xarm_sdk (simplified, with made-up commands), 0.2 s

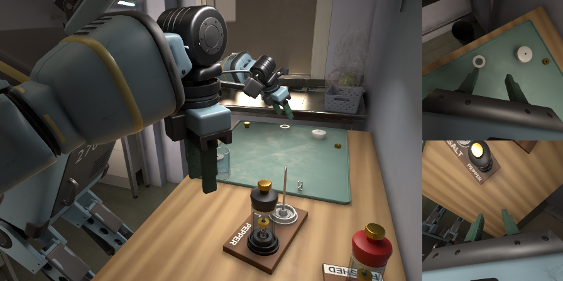R 472 -254 1040, 0 0 -100, 65 -76 0, 39. L 616 439 912, 40 29 -87, 60 -80 0, 58. Base. Camera 579 -619 1272, -22 89 -41, 98 21 -5
right.set_servo_cartesian([471.9, -253.6, 1040.2, 179.9, 0.0, 40.9])
right.set_gripper_position(304)
left.set_servo_cartesian([616.2, 439.5, 911.8, 179.7, -29.6, 36.7])
left.set_gripper_position(448)
base.move(0.0, 0.0, 0.0)

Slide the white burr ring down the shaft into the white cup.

right.set_servo_cartesian([471.9, -253.6, 1039.9, 179.9, 0.1, 40.9])
left.set_servo_cartesian([621.0, 481.8, 895.8, 180.2, -29.9, 40.4])
base.move(0.0, 0.1, 0.0)
